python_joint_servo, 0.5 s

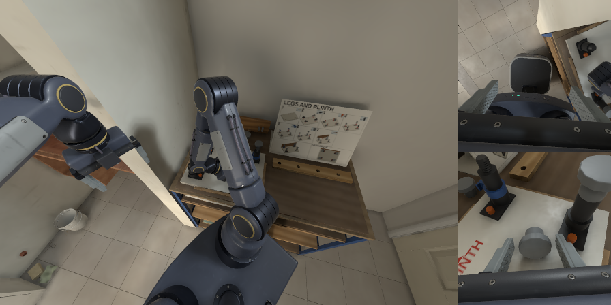R joints -1 42 -10 124 -62 67 -5, 266 -366 64, -42 -64 -65, -84 55 0, 64. L joints -44 25 0 80 -14 89 47, 377 -14 366, 0 0 -100, 0 -100 0, 110. Torso joints 580. Base. Head -46 52. Camera 24 -55 727, 42 -45 -79, -73 -69 0
right.servo_j([-0.011, 0.740, -0.175, 2.168, -1.090, 1.163, -0.084])
right.gripper.move(0.064)
left.servo_j([-0.774, 0.433, 0.008, 1.401, -0.250, 1.560, 0.816])
left.gripper.move(0.110)
torso.move(0.580)
base.move(0.000, 0.000, 0.000)
head.move(-0.811, 0.909)

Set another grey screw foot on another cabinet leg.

right.servo_j([-0.001, 0.774, -0.181, 2.161, -1.106, 1.140, -0.063])
right.gripper.move(0.044)
head.move(-0.810, 0.908)
